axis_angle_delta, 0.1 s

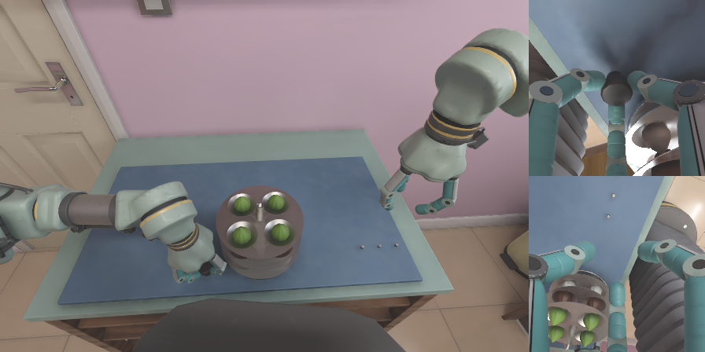R 423 -234 228, 0 0 -100, -99 11 0, 47, tips 0 -31 147, 27 15 147, -27 16 147. L 347 155 48, 7 -7 -99, 96 28 5, 26, tips 0 20 147, 18 -10 146, -18 -11 146. Base. Camera 106 5 600, 69 5 -72, 7 -100 0

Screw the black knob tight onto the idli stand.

right position: 0.0 0.0 0.0; gripper: 4.7; thumb: 0.0 0.0 0.0; index: 0.0 0.0 0.0; middle: 0.0 0.0 0.0
left position: -0.4 0.6 4.0; rotation: 0.00 0.01 1.00 8.5; gripper: 1.1; thumb: 0.0 -0.5 -0.2; index: -0.7 0.4 -0.3; middle: 0.7 0.5 -0.3
base: 0.0 0.0 0.0
